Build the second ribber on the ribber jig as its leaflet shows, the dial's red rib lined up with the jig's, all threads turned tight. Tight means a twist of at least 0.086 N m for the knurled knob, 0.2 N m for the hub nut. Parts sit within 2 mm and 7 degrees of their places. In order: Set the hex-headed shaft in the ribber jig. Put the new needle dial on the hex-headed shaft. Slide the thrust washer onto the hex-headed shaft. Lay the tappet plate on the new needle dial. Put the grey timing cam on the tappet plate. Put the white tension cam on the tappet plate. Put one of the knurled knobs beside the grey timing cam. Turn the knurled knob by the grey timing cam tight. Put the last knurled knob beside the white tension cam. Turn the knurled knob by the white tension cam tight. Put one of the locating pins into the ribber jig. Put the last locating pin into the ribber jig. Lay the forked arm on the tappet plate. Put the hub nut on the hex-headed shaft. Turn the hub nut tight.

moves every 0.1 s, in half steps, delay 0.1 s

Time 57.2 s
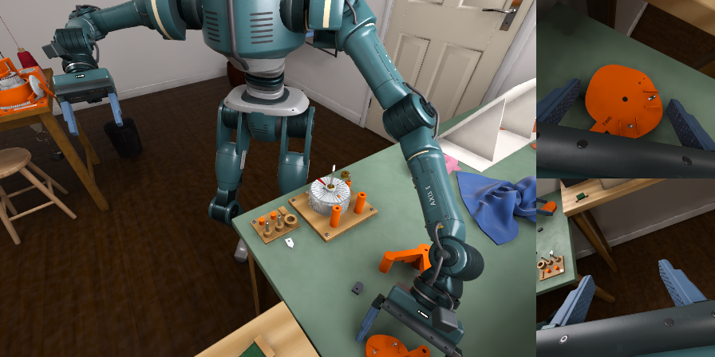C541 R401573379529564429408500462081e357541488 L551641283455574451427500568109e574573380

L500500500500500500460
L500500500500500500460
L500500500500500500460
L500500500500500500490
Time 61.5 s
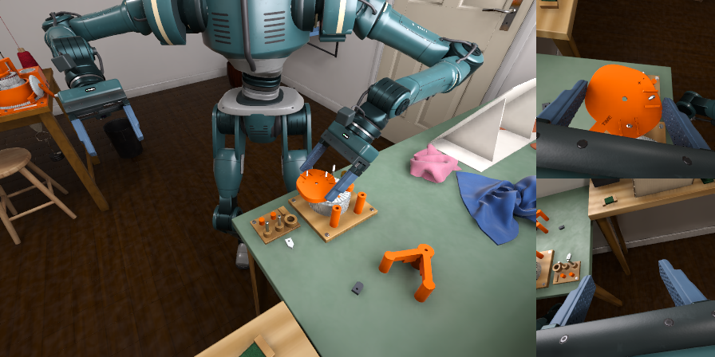C541 R423573359544564437418500442081e356541459 L526598354440574470457501590093e613558418

B504503577
B504503579
B504504578
B504504579
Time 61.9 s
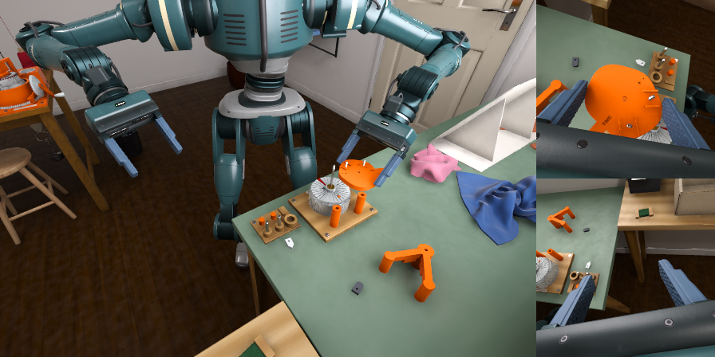C541 R450573344558564449434500425081e361541427 L551597364449574457437501578093e621558445

B503503576
B503503571
B503503567
B503502561
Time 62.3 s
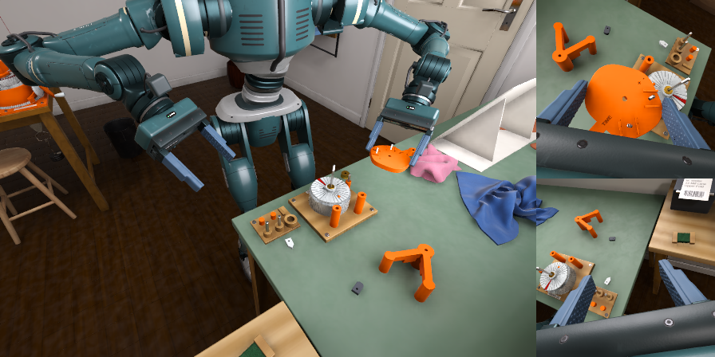C541 R478573337567564464453500412081e373541396 L572597378460574447421501561093e623558474

B503502552
B503502544
B502501534
B501501524
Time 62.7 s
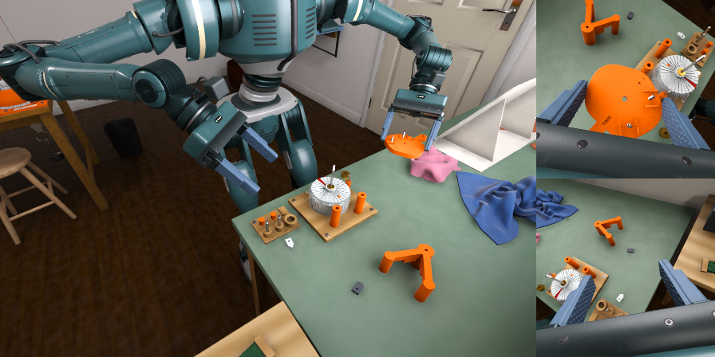C541 R498573335572564474466500406081e387541377 L585598390468574441413501549093e620558494

B500500513
L500498500
hold
hold
